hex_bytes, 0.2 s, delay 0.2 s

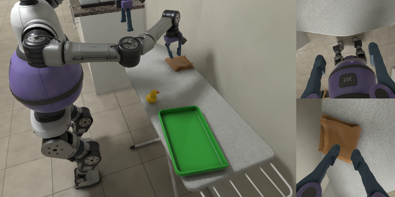R 147 599 1016, 18 98 6, -93 19 -32, 28. L -105 431 1014, 0 100 0, 36 0 -93, 100. Camera 1563, 0 68 74, 100 0 0

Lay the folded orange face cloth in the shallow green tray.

7FF8198377F37FB801B8A800800800800800800000
